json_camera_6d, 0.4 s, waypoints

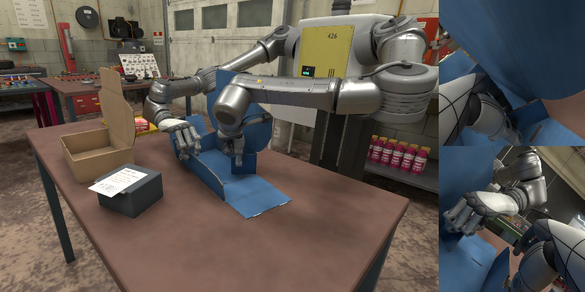R -78 33 736, 35 93 -13, 50 -30 -81, 28, tips 15 20 122, 16 81 124, 6 47 80, -11 44 72. L 55 54 772, 13 92 37, 14 35 -93, 0, tips 18 -43 121, 20 -57 122, 7 -48 68, -11 -46 60. Base. Camera 383, 1 -93 -38
{"right": {"position": [-0.078, 0.033, 0.736], "rotation": [0.794, -0.221, 0.566, 0.498, -0.299, -0.814], "gripper": 0.028, "thumb": [0.015, 0.020, 0.122], "index": [0.016, 0.081, 0.124], "middle": [0.006, 0.047, 0.080], "ring": [-0.011, 0.044, 0.072]}, "left": {"position": [0.055, 0.054, 0.772], "rotation": [0.981, -0.173, 0.085, 0.142, 0.349, -0.926], "gripper": 0.000, "thumb": [0.018, -0.043, 0.121], "index": [0.020, -0.057, 0.122], "middle": [0.007, -0.048, 0.068], "ring": [-0.011, -0.046, 0.060]}, "base": [0.000, 0.000, 0.000]}

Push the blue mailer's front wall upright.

{"right": {"position": [-0.066, 0.026, 0.742], "rotation": [0.793, -0.224, 0.566, 0.497, -0.301, -0.814], "gripper": 0.027, "thumb": [0.014, 0.020, 0.123], "index": [0.016, 0.081, 0.124], "middle": [0.006, 0.047, 0.081], "ring": [-0.011, 0.044, 0.072]}, "left": {"position": [0.059, 0.066, 0.775], "rotation": [0.980, -0.178, 0.084, 0.142, 0.345, -0.928], "gripper": 0.000, "thumb": [0.021, -0.070, 0.108], "index": [0.025, -0.034, 0.107], "middle": [0.007, -0.048, 0.068], "ring": [-0.011, -0.046, 0.060]}, "base": [0.000, 0.000, 0.000]}
